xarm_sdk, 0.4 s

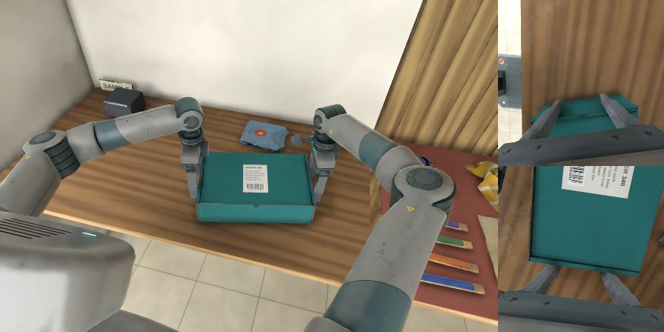R 754 -249 62, 0 0 -100, 97 24 0, 96. L 668 114 64, -1 0 -100, 97 23 -1, 96. Base. Camera 12 -185 840, 70 14 -70, 23 -97 3
right.set_servo_cartesian([753.5, -249.2, 62.3, -179.8, 0.2, 103.6])
right.set_gripper_position(638)
left.set_servo_cartesian([668.4, 114.2, 64.1, -179.6, -0.2, 103.5])
left.set_gripper_position(640)
base.move(0.0, 0.0, 0.0)

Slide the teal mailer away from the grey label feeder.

right.set_servo_cartesian([740.0, -280.3, 62.5, -179.8, 0.2, 101.1])
left.set_servo_cartesian([671.5, 85.1, 64.0, -179.9, 0.1, 100.6])
left.set_gripper_position(639)
base.move(0.0, -0.1, 0.0)
